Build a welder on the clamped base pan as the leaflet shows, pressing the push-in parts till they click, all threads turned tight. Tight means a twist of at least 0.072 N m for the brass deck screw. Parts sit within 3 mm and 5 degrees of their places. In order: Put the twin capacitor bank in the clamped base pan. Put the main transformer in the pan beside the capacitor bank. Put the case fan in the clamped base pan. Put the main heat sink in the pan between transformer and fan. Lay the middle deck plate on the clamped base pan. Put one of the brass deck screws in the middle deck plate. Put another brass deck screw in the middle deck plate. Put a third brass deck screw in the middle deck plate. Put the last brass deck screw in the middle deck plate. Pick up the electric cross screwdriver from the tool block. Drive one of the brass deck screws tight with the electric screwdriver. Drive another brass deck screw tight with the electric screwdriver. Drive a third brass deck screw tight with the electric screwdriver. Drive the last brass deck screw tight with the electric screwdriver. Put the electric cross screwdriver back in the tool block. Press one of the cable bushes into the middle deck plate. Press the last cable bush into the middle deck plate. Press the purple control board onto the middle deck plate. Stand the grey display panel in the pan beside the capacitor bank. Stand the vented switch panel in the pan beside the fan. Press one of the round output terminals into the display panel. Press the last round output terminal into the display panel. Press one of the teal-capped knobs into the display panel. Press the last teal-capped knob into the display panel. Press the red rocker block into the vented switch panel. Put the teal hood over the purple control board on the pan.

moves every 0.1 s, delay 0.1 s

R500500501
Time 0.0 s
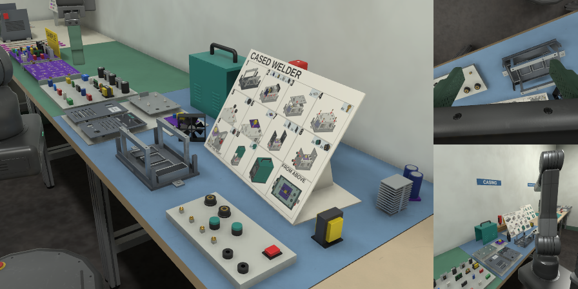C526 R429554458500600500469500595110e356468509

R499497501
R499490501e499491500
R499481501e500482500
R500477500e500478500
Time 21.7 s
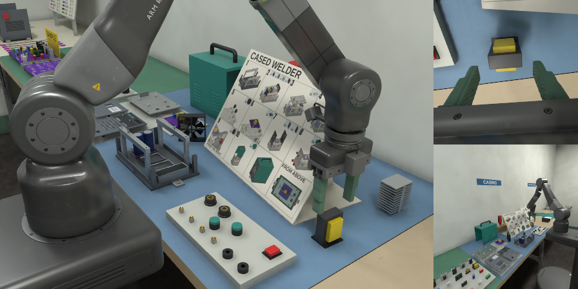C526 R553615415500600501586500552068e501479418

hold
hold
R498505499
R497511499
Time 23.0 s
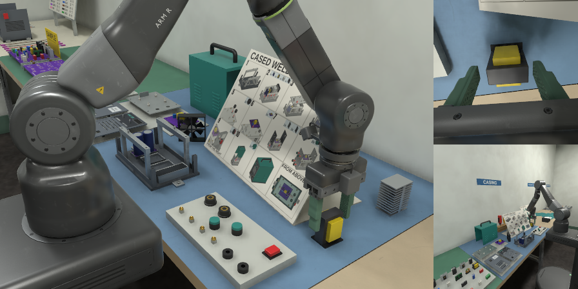C526 R552625415500600500586500552068e507485420

R499499500500500500460
hold
R499499500500500500460
R499499500500501500490
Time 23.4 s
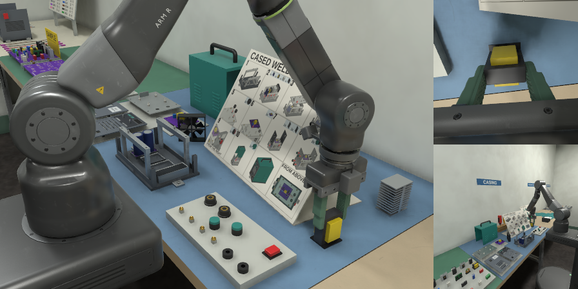C526 R552624415500600500586500552048e507485420

R499499500500501500490
R499495500500500500490
R498489500
R493479502
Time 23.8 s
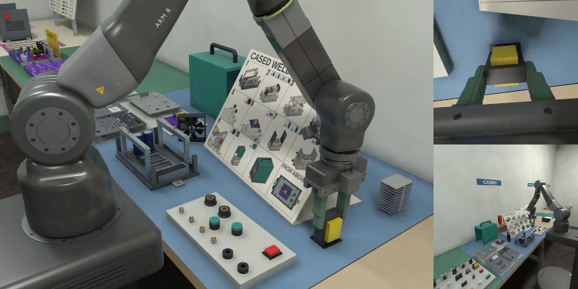C526 R552624415500600500586500551047e507484420

R486470504
R477464508
R469463510500499500500
R464463511
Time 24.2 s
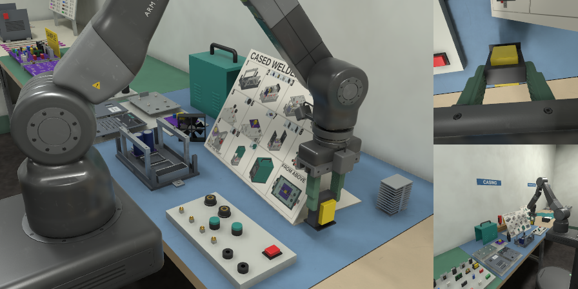C526 R547613417500600500586500551047e497476419

R461463512
R461462512500499500500
R461462512
R461463512
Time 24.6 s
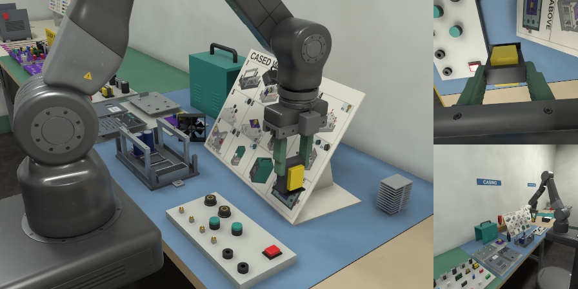C526 R531597422500600500585500552047e476464417

R461465513
R460471517501499500500
R459479523
R459489528
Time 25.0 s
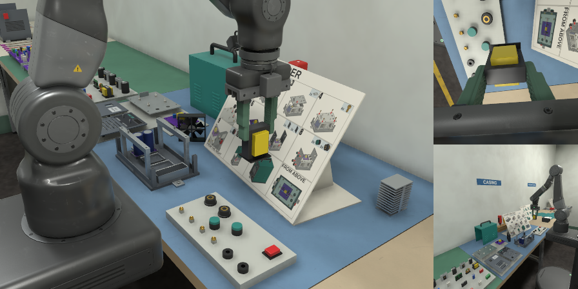C526 R514583429501600500585500553047e453457411

R459496532500499501500
R458499535
R458499535
R458499535
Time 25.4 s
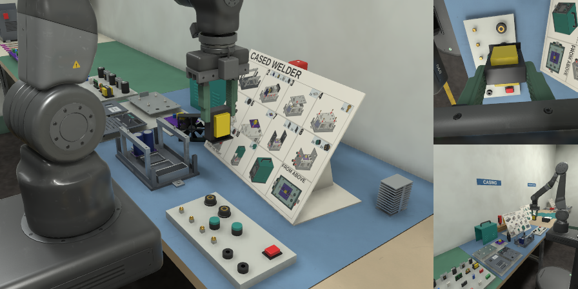C526 R496580442500600499584500554047e442455407

R458500535500499500500
R461505536
R465511537
R471519538501499501500
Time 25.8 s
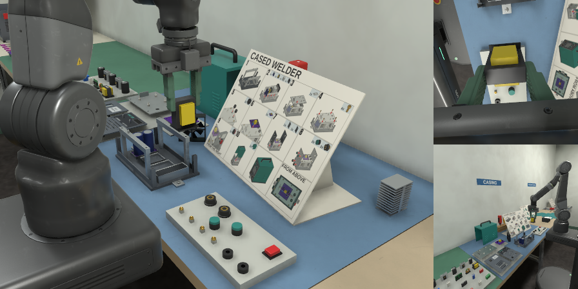C526 R479581457501600499584500555047e439455408

R475525539
R478529539
R479531539
R479532539
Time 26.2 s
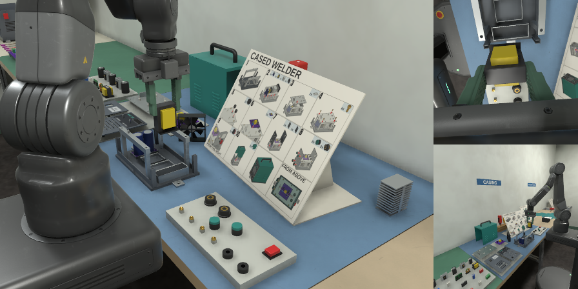C526 R468591473500600499583500556047e441458426

R479532538500499500500
R480532535
R483532531
R489530522
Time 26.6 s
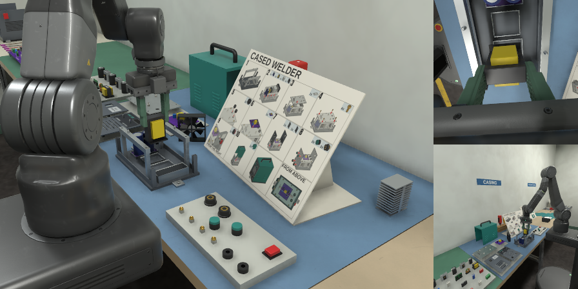C526 R459605489501600499583500556047e439466448

R494528512
R498521504
R499513501
R500505499
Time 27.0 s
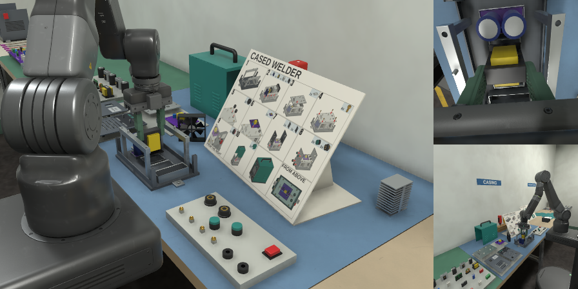C526 R455617496500600499583500556047e438474462

R500501499
hold
hold
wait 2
R501498498
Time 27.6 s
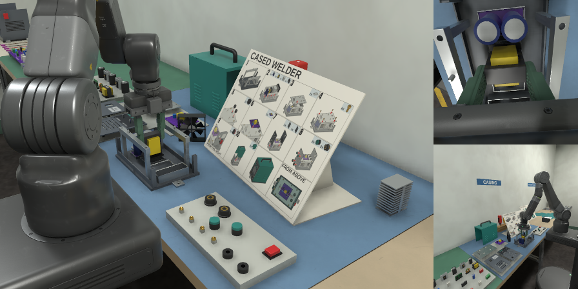C526 R455619496500600499583500556047e438475464

hold
R501499498
hold
hold
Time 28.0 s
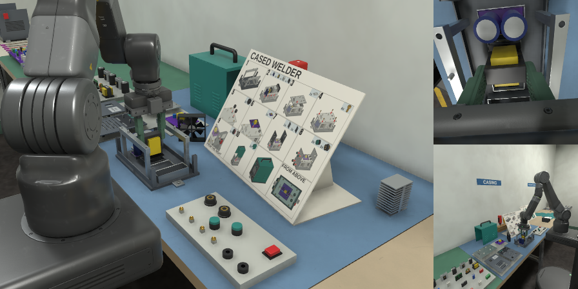C526 R456619496500600499583500556047e438475464

R500500500
R499502500500499500500
R499505499
R500507499
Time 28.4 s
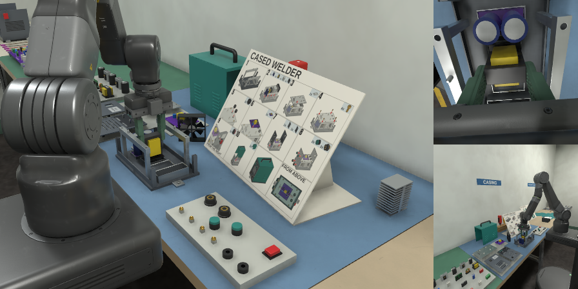C526 R456620496500600499582500557047e438476464

R500507499
R500505499
hold
hold
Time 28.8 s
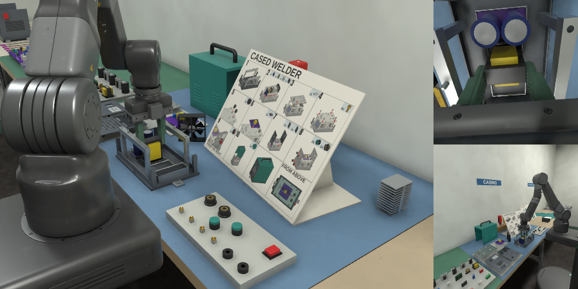C526 R456623496500600499582500557047e438478467

hold
R500499499
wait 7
R500499499500500500510
R500499499500500500509
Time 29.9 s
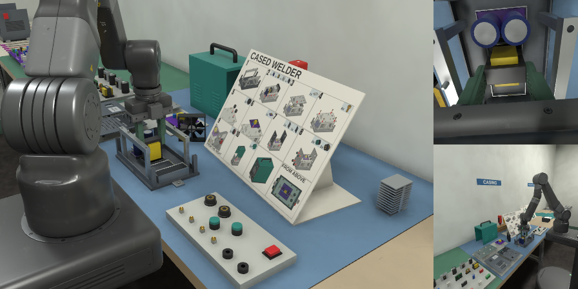C526 R456623496500600499582500557047e438478467

hold
hold
R500499499
R500496499
R500489499
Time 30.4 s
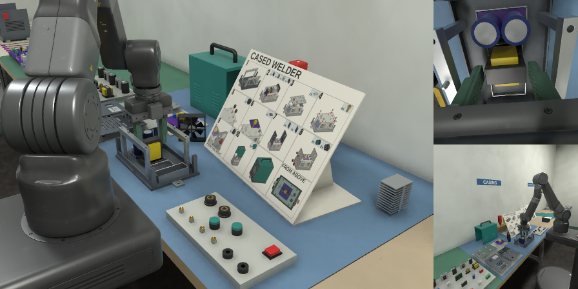C526 R456622496500600499582500557056e438478467

R500479499
R500471500
R503469504500497500500
R506473508500493500491
